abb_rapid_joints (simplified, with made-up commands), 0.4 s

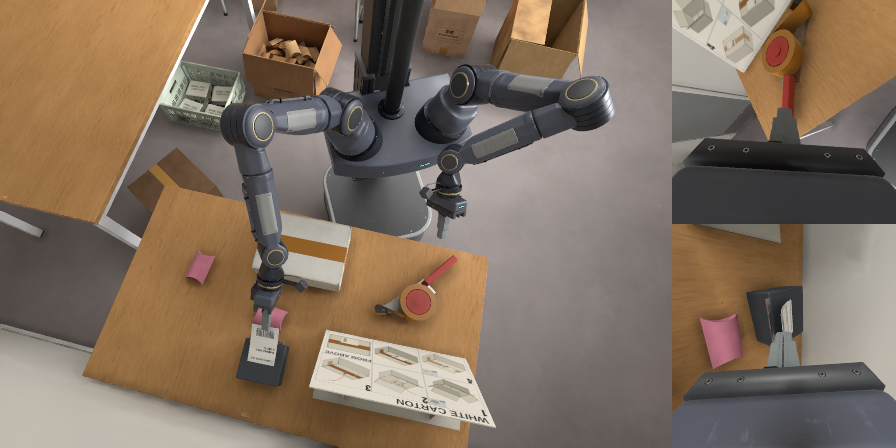R joints 47 36 17 97 35 -14 28, 569 -519 138, 69 -30 -66, 60 -26 75, 0. L joints 5 48 42 133 54 -59 55, 431 20 152, 67 -17 -72, -73 -32 -61, 0. Torso joints 504. Base. Camera 720 -351 1226, -34 7 -94, 22 98 -1
T_ROB_R: MoveAbsJ [46.6,36.3,17.0,96.7,34.5,-14.3,28.1], v10, fine, tool0;
T_ROB_R: g_MoveTo 0.0;
T_ROB_L: MoveAbsJ [4.8,48.0,42.3,132.9,54.2,-58.8,55.3], v10, fine, tool0;
T_ROB_L: g_MoveTo 0.0;
Set_torso [504.2];
Set_base [0.0,0.0,0.0];

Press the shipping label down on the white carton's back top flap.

T_ROB_R: MoveAbsJ [38.9,24.5,3.7,99.1,39.8,5.3,20.8], v200, fine, tool0;
T_ROB_L: MoveAbsJ [-6.0,57.6,49.6,127.1,61.7,-67.4,72.0], v300, fine, tool0;
Set_base [-0.1,0.0,0.0];
